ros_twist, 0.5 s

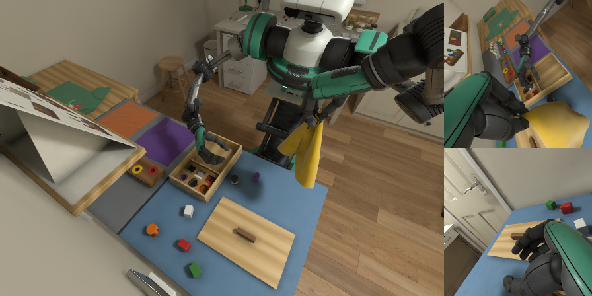R 536 -96 944, -17 92 -35, 98 18 0, 33, tips 15 23 125, 21 71 125, 4 71 125, -12 71 122, -28 73 109. L 515 150 1222, 0 -1 -100, 0 100 -1, 0, tips 16 -38 125, 22 -51 126, 3 -47 126, -12 -47 122, -27 -49 109. Base. Camera 919 162 1534, -53 -36 -77, -53 85 -3

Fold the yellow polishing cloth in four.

right_twist: {linear: {x: -0.046, y: 0.072, z: -0.003}, angular: {x: 0.19, y: -0.04, z: -0.25}}
right_gripper: {position: 0.037}
right_thumb: {thumb_x: 0.000, thumb_y: -0.003, thumb_z: -0.001}
right_index: {index_x: 0.000, index_y: 0.005, index_z: 0.000}
right_middle: {middle_x: 0.000, middle_y: 0.003, middle_z: 0.000}
right_ring: {ring_x: 0.000, ring_y: 0.004, ring_z: 0.000}
right_little: {little_x: 0.000, little_y: 0.003, little_z: 0.000}
left_twist: {linear: {x: 0.000, y: 0.000, z: 0.000}, angular: {x: 0.00, y: 0.00, z: 0.00}}
left_gripper: {position: 0.000}
left_thumb: {thumb_x: 0.000, thumb_y: 0.000, thumb_z: 0.000}
left_index: {index_x: 0.000, index_y: 0.000, index_z: 0.000}
left_middle: {middle_x: 0.000, middle_y: 0.000, middle_z: 0.000}
left_ring: {ring_x: 0.000, ring_y: 0.000, ring_z: 0.000}
left_little: {little_x: 0.000, little_y: 0.000, little_z: 0.000}
cmd_vel: {linear: {x: 0.000, y: 0.000}, angular: {z: 0.000}}
